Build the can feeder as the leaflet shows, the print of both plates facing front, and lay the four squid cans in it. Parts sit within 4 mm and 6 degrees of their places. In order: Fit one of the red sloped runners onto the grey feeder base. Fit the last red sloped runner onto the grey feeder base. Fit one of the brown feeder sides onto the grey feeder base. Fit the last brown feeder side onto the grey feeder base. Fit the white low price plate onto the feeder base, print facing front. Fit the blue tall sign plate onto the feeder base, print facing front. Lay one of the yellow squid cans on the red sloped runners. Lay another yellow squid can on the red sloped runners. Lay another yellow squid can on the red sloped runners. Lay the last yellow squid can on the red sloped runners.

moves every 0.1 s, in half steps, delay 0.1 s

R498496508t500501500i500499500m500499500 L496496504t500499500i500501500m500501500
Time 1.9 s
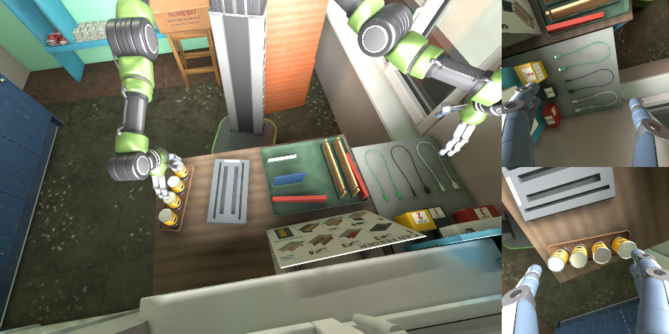C563 R421681332500600500481500402126t500425646i512574647m488574647e417595397 L650657357500600500519500598126t500575645i512426647m488426647e586598402

R510498508498500498500t500509500i500491500m500491500 L492504502498504500500t500491500i500509500m500509500
R526504505496498496500t500506502i500497501m500497501 L484514497498510502500t500488500i500512500m500512500
R564512502492494490500t500517504i500488503m500488503e526532515 L466538489496522502500t500489500i500511500m500511500
R606520498487492484500t500503499i500497499m500497499 L447562478494536504500t500489500i500511500m500511500
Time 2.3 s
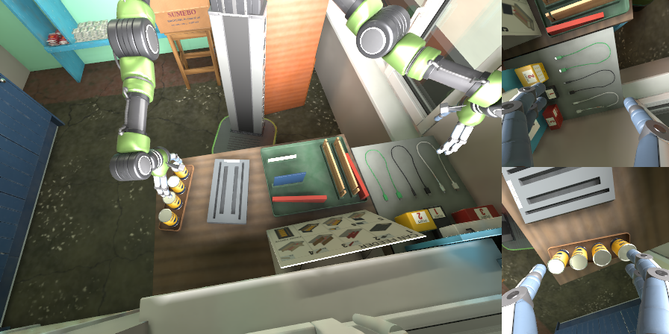C563 R424682332501600499481499402119t500432647i512569648m488569648e417595397 L649658356499600500522501597112t500565646i512436647m488436647e585600402

R652524499483488475500t500499498i500499499m500499499 L419592473492552506500t500489500i500511500m500511500
R684524500477486469500t500497497i500501498m500501498 L395612473490568508500t500489500i500511500m500511500
R704516505475484463500t500505501i500496501m500496501 L372624484490580508500t500489500i500511500m500511500
R712504513475484459500t500523502i500483502m500483502 L358626497490588506500t500489500i500511500m500511500
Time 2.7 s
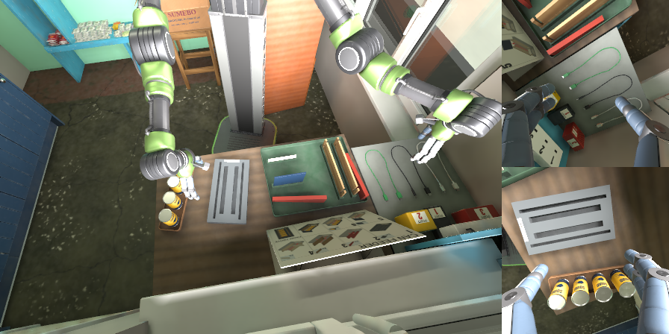C563 R449686330515598490487492401111t500435646i512564647m488564647e425604401 L636673351495600496550506586086t500552646i512449647m488449647e576615404

R713488519473482455500t500505501i500496501m500496501 L351616517492592502500t500489500i500511500m500511500
R713476525472482453500t500514500i500489501m500489501 L351602535496592500500t500489500i500511500m500511500
R711466533472482451500t500487498i500509498m500509498 L362582547498586496500t500489500i500512500m500512500
R711458539472484449500t500488498i500508498m500508498 L380562552500576496500t500488500i500512500m500512500
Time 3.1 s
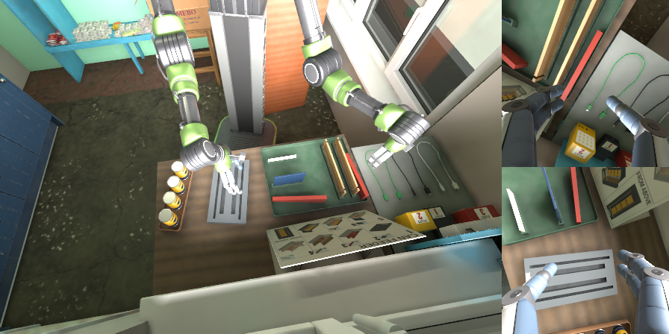C563 R485685333540589479494480402086t500450648i512553649m488553649e437614408 L611693353491600496587510549059t500539646i512462647m488462647e556639417

R706454551472486447500 L410542545500558496500t500488500i500512500m500512500
R700454563474488447500 L441524534500540496500t500490497i500508498m500508498
R680454570476490449500 L465512521500524498500t500496500i500504500m500504500
R654456573479492455500 L482506511t500491498i500507499m500507499
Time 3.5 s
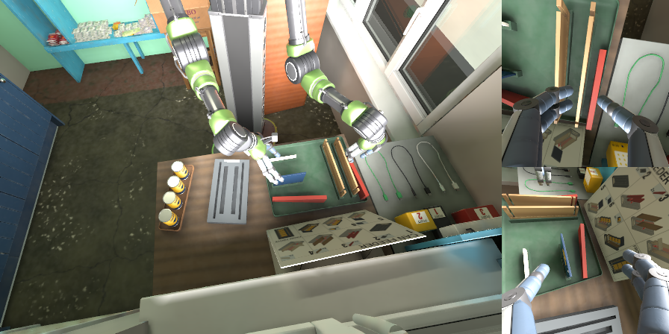C563 R516678339562573472494468405108t500437646i512562647m488562647e446622418 L598700360493600499598507520035t500526645i512474647m488474647e542651432

R614464564485494463500 L490502506t500482494i500514496m500514496
R574472548489496474500 Lt500502500i500500501m500500501
R541482529 Lt500508502i500495501m500495501
R519490517496498492500 L498496502
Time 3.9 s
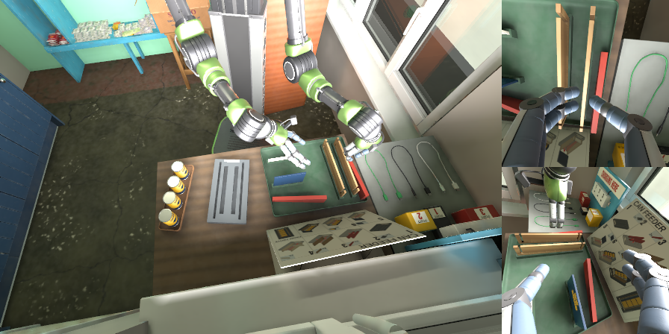C563 R539672351578554468490461409109t500437646i512562647m488562647e450629426 L596701361493600499599507515019t500518643i512481646m488481646e540652434

R508494508
hold
hold
hold
hold
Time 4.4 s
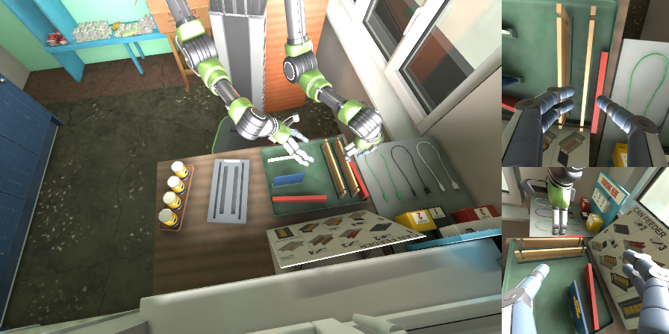C563 R541671352579552468490460409109t500436646i512562647m488562647e450630428 L596701361493600499599507515032t500525645i512476646m488476646e540652434

hold
R496496504 L498496504
R496496506
R496496506 L498496504
L498496504
hold
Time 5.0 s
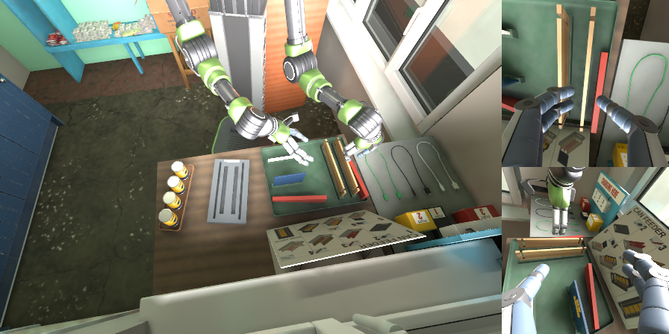C563 R541671352579552468490460409109t500436646i512562647m488562647e450631428 L595700361493600499599507515032t500525645i512476646m488476646e540652434

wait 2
L494516504
L492534506498500498500
L492546506
L494544504
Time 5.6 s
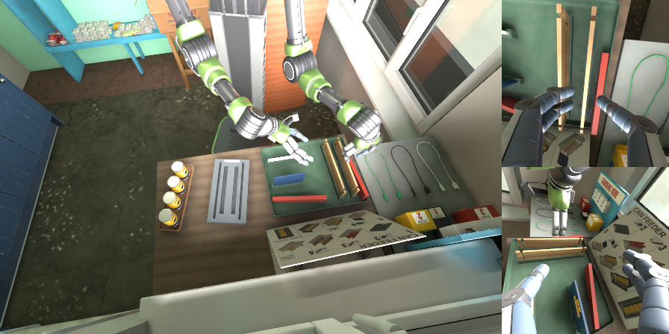C563 R541671352579552468490460409109t500436646i512562647m488562647e450631428 L595703361493600499599507516032t500525645i512476646m488476646e540653435

L496532504
L496518504
L498506502
hold
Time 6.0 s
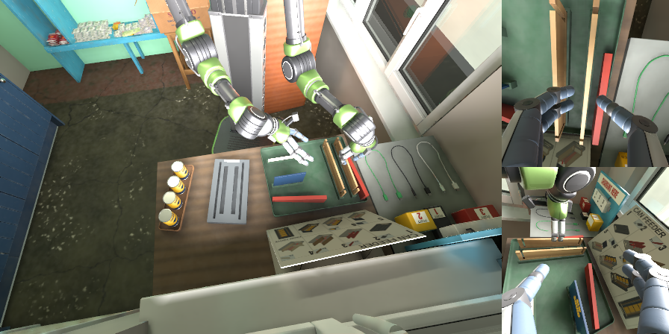C563 R541671352579552468490460409109t500436646i512562647m488562647e450631428 L594709362494600499599507515032t500525645i512476646m488476646e539653436

hold
hold
L500512502t500497500i500504500m500504500
L500526502t500496500
L500538504t500496500i500504500m500504500
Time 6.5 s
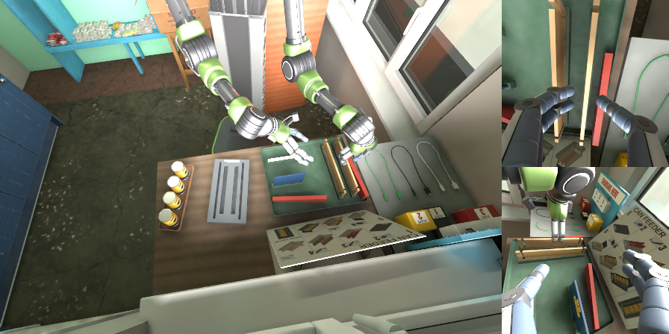C563 R541671352579552468490460409109t500436646i512562647m488562647e450631428 L594710361494600498599506515031t500524645i512477646m488477646e539653436

L500540502t500496500i500504500m500504500
L498534502t500496500i500504500m500504500
L498522502t500496500i500504500m500504500
L498510502t500496500i500504500m500504500
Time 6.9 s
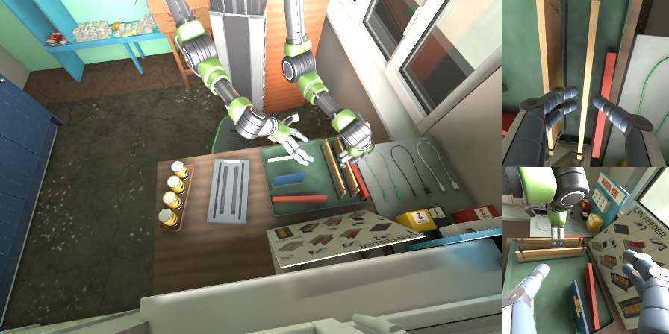C563 R541671352579552468490460409109t500436646i512562647m488562647e450631428 L595716361494600499599507515021t500519645i512482646m488482646e539653436

Lt500496500i500504500m500504500
Lt500496500i500504500m500504500
Lt500496500i500504500m500504500
Lt500496500i500504500m500504500
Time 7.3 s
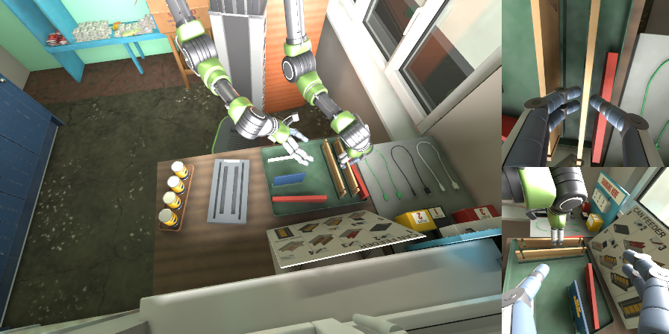C563 R541671352579552468490460409109t500436646i512562647m488562647e450631428 L594718361494600499599507515012t500515645i512486646m488486646e539653436

Lt500496500i500504500m500504500
Lt500501500i500505500m500505500
L498496504t500498499i500502499m500502499
L498484504t500492496i500505497m500505497
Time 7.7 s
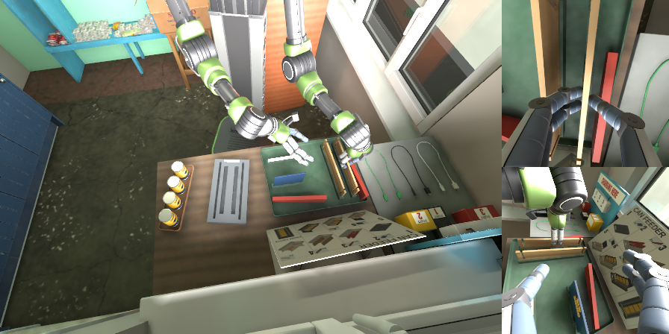C563 R541671352579552468490460409109t500436646i512562647m488562647e450631428 L595718361494600499599507515006t500512646i512490647m488490647e539653436

L498466504t500485493i500508496m500508496
L500430502t500485493i500509496m500509496
L498402502t500487494i500510496m500510496
L498388502
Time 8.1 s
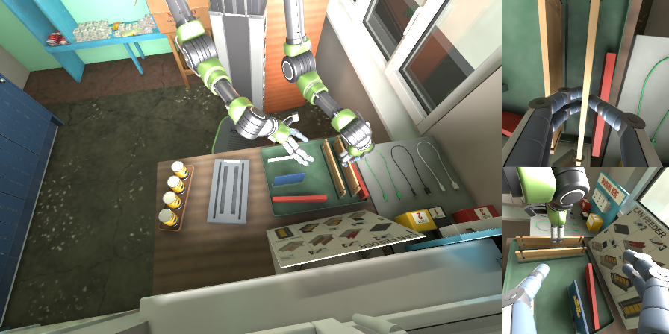C563 R541671352579552468490460409109t500436646i512562647m488562647e450631428 L594713362494600499599506515003t500510644i512490646m488490646e539653436

L498398504
L498432502
L498468502
L498492502
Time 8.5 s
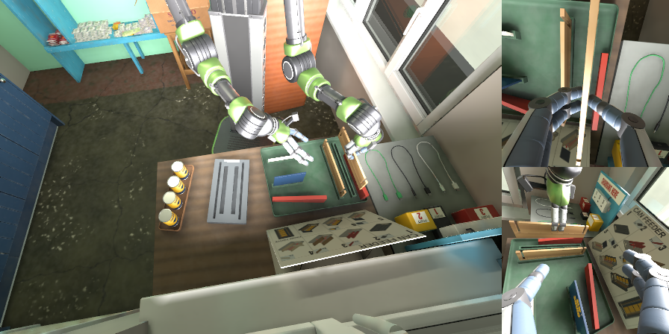C563 R541671352579552468490460409109t500436646i512562647m488562647e450631428 L594697362494600498599506515003t500510644i512490646m488490646e540653435

L498500502
hold
hold
hold
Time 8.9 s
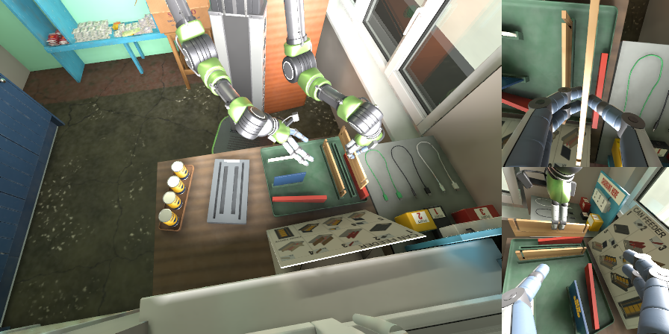C563 R541671352579552468490460409109t500436646i512562647m488562647e450631428 L594697362494600499599507515003t500510644i512490646m488490646e540653435

R484500497490496502500t500503500i500497500m500497500 L488490496500504500500
R466502489478494507500t500511500i500489500m500489500 L474478487498510500500
R431508476457488517500i500489500m500489500 L449458470496520502500
R397512465439484526500t500510500i500489500m500489500 L423440455496530502500
R365516458429478538500t500510500i500489500m500489500 L396422443494540502500
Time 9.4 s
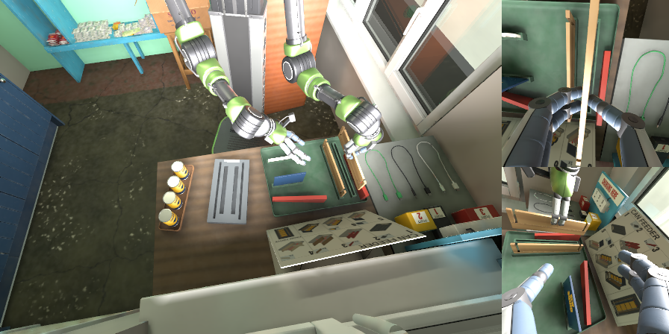C563 R537671350579551465494450413092t500445646i512554647m488554647e448633430 L591694359493600498599507511003t500510644i512490646m488490646e539653435

R343518455426478546500t500511500i500489500m500489500 L378412434494546502500
R329518458434478554500t500511500i500489500m500489500 L366406432492548502500
R323520464446480560500t500511500i500488500m500488500 L360404433492550502500
R323520470462482565500t500511500i500488500m500488500 L358404437492550504500
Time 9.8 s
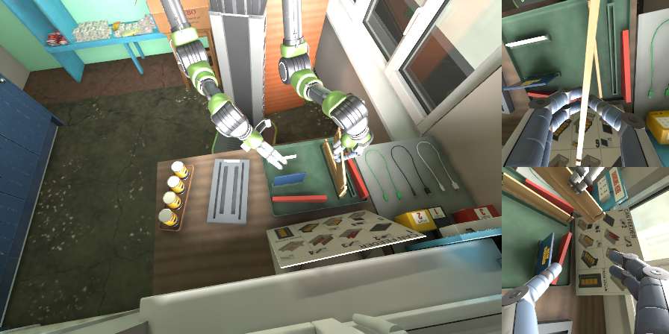C563 R516674343573551455515424437070t500456646i512543647m488543647e439641436 L576683350492600497599508490003t500510644i512490646m488490646e535652431

R323520476474486567500t500504499i500497499m500497499 L356404441494550504500
R322520482488488568500t500516496i500488497m500488497 L354406445494550504500
R320524490500488570500t500503499i500497499m500497499 L352406451494550504500
R320526496512488570500t500514496i500488498m500488498 L349408455492550504500
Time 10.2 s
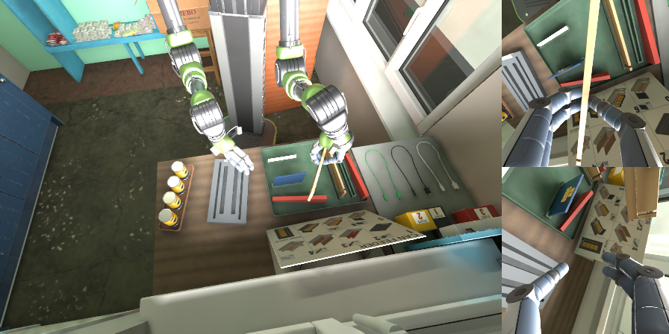C563 R487678337558564449548423458049t500466645i512532646m488532646e433644438 L552667339490599496592508462003t500510644i512490646m488490646e529649423

R322528502520488573500t500497501i500502501m500502501 L347406459492550504500
R326532508530490573500t500496502 L345408463492550504500
R333536514536492571500 L345408467492550504500
R357542517536494561500i500502501m500502501 L345410473492550506500
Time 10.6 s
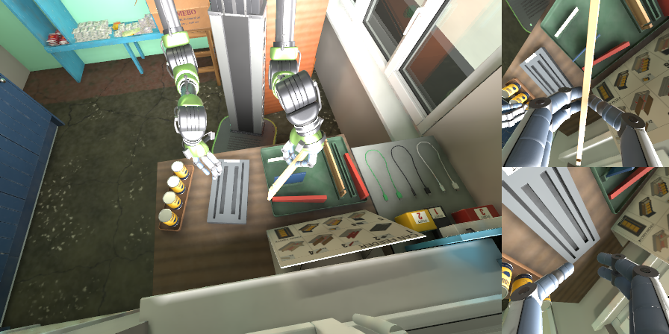C563 R453684336527587459580456459037t500473644i512527646m488527646e429642435 L524650330487599495575506434003t500510644i512490646m488490646e522644415

R383546518532494551500 L343410477492550506500
R425544516523496533500 L342410483494550506500
R460536511513498518500 L340408487494550504500
R486524506 L342408491492550504500
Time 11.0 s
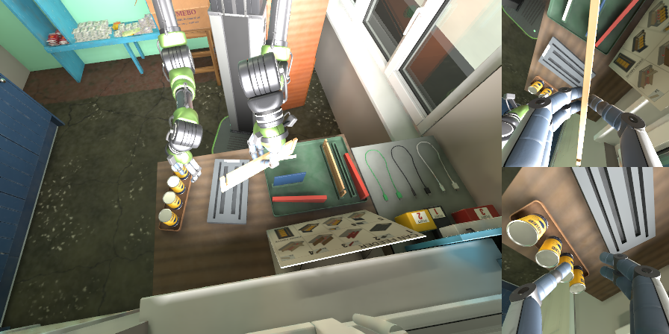C563 R432692339500597477590490458042t500470646i512529647m488529647e428639429 L498636325483598495553505415003t500510644i512490646m488490646e512637406

R496514504 L342408495492550506500
L342410499492550506500
L340410505492550506500
L340410509492550506500
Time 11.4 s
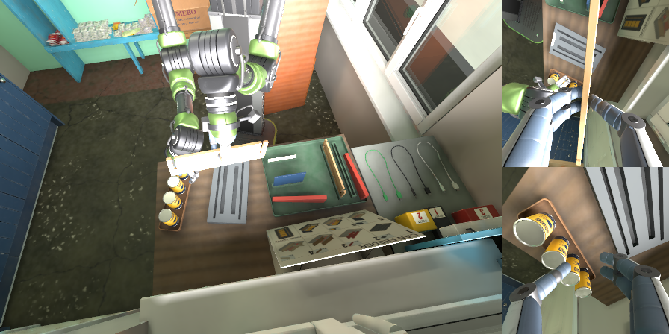C563 R430695339497598479590494457042t500470646i512529647m488529647e428638428 L472621323480598497526502404003t500510644i512490646m488490646e500628399

L341410513492550506500
L343410519492550508500t500488495
L343410523492552508500
L345412527492552508500
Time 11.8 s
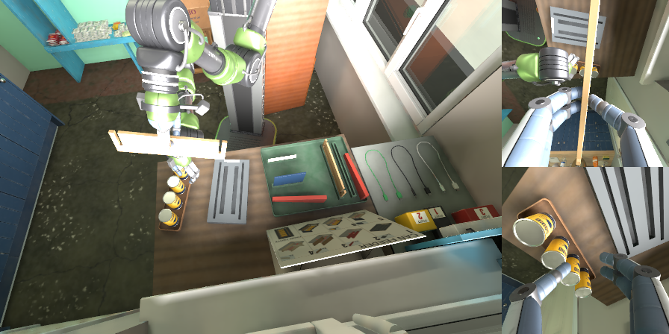C563 R430695339497598479590494457042t500470646i512529647m488529647e428638428 L446607324477597499498498400003t500510644i512490646m488490646e486616395

L351414531492550508500
L367424532492544506500
L387438530494538506500
L417456523496528506500
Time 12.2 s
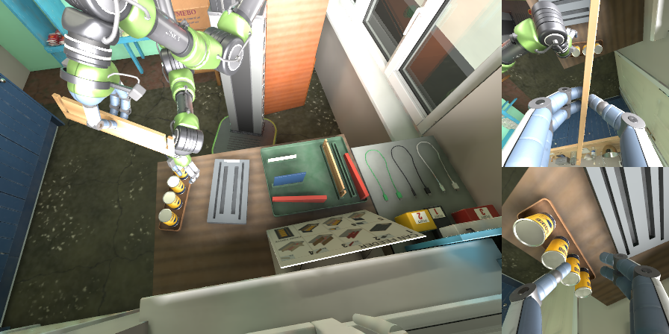C563 R430695339497598479590494457042t500470646i512529647m488529647e428638429 L420593328474596502469494405003t500510644i512490646m488490646e475602393

L447472516498520504500
L474486509
L490494506498506502500
hold
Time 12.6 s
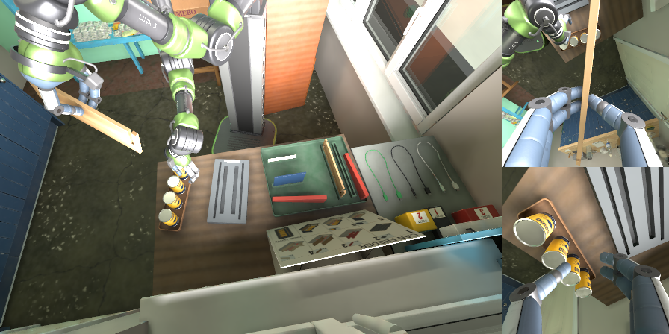C563 R430695339497598479590494457042t500470646i512529647m488529647e428638428 L409587331472596504457491410003t500510644i512490646m488490646e469595394

hold
hold
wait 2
R504498502 L504500504
hold
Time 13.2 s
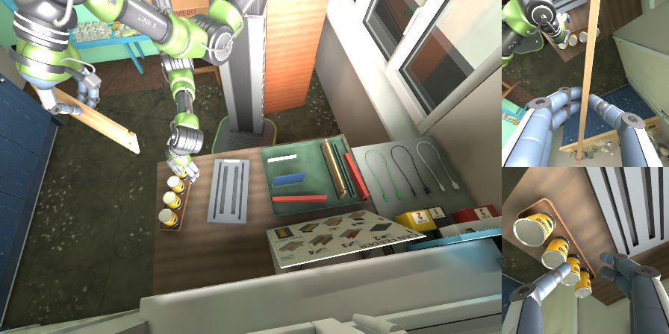C563 R430695339497598479590494457042t500470646i512529647m488529647e428638428 L408587331472596504456490411003t500510644i512490646m488490646e469595394

hold
hold
hold
hold
B500506506
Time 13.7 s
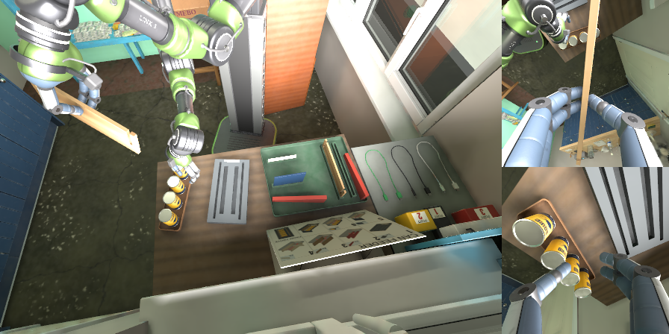C563 R430695339497598479590494457042t500470646i512529647m488529647e429638428 L408587331472596504456490411003t500510644i512490646m488490646e469596394

B501515516
B501527528
B501538539
B500548549
